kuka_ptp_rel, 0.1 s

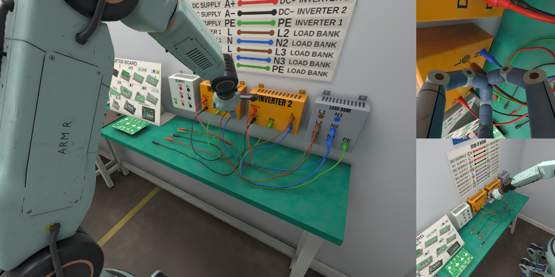R joints 2 15 106 -124 -19 -43, 595 44 167, 61 24 -76, -80 23 -56, 0, tips 0 -5 130, 9 4 134, -8 5 134. Torso joints 189. Camera -2 -275 519, 66 48 -58, 55 -84 -6

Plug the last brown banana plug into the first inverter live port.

PTP_REL {A1 0.21, A2 -0.02, A3 -0.12, A4 -0.16, A5 -0.23, A6 0.06}
GRIP(3.8)
